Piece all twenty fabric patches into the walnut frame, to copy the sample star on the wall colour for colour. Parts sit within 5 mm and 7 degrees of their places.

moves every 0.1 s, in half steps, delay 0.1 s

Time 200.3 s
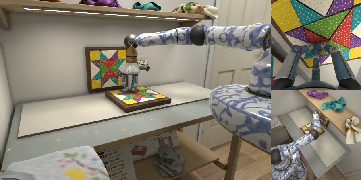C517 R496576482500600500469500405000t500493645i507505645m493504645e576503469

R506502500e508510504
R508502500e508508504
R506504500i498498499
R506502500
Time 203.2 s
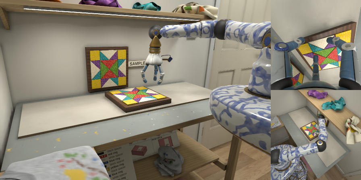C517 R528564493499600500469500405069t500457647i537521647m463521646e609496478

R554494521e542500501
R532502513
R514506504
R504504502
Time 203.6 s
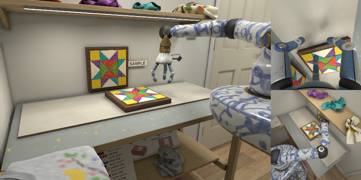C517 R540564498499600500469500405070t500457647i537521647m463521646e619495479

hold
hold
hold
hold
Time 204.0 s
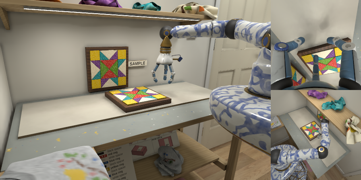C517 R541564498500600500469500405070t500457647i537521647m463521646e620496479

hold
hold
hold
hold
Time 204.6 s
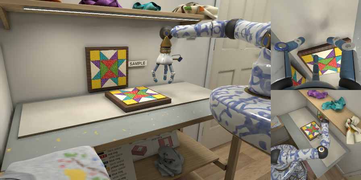C517 R541564498500600500469500405070t500457647i537521647m463521646e620496479

done
